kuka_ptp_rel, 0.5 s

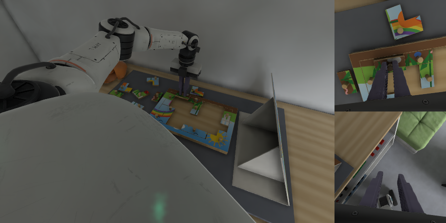R joints 102 63 -73 132 -82 109 98, 360 -271 305, 22 -12 -97, -49 -87 0, 34. L joints 83 54 -102 52 -82 74 24, 531 518 57, 0 0 -100, 47 -88 0, 12. Torso joints 381. Base. Head 55 47. Camera 116 65 570, 39 56 -73, 82 -57 0

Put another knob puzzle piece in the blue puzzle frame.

L: PTP_REL {A1 -0.39, A2 -0.20, A3 0.05, A4 -0.58, A5 0.14, A6 -0.27, A7 -0.40}
L: GRIP(0.0)
